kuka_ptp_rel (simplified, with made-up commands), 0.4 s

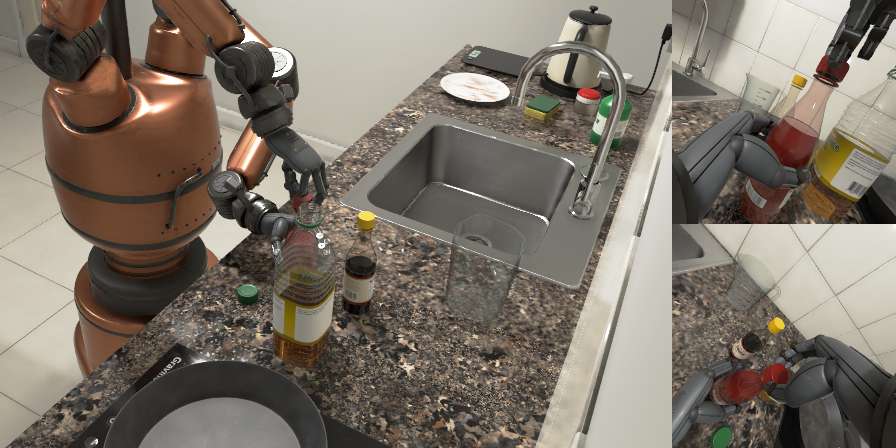R joints -8 32 -19 93 -25 17 17, 598 -257 205, 0 0 -100, 99 -12 0, 23, tips 12 23 104, 20 58 105, 6 59 105, -8 34 51. L joints -7 104 48 68 -9 -69 13, 604 -263 92, 63 -76 -17, -78 -62 -13, 51, tips 13 -7 105, 18 -71 105, 3 -71 105, -10 -70 102. Torso joints 216. Camera 1019 -1023 780, -35 74 -58, 88 47 7

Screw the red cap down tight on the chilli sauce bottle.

R: PTP_REL {A1 -16.21, A2 6.50, A3 -19.20, A4 -0.66, A5 -0.24, A6 3.16, A7 23.47}
R: GRIP(8.0)
R: SET_thumb({thumb_x 0.5, thumb_y 0.9, thumb_z 0.0})
R: SET_index({index_x -0.2, index_y 1.1, index_z 0.7})
R: SET_ring({ring_x 0.0, ring_y 0.0, ring_z -2.4})
L: PTP_REL {A1 -0.08, A2 0.02, A3 0.01, A4 0.00, A5 0.03, A6 -0.08, A7 -0.05}
L: GRIP(36.7)
